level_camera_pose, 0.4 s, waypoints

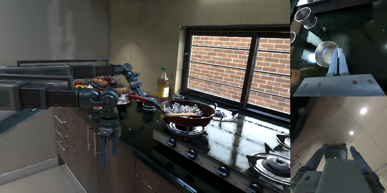R -115 447 680, 0 100 0, -26 0 -96, 80. L 16 386 1246, 54 74 -39, -70 14 -71, 3. Camera 1331, 1 28 96, 100 -5 0
R471612420500600500474500404080 L504597562554574461430514429003

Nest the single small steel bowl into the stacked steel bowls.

R471614420 L504598562555574461431514429000
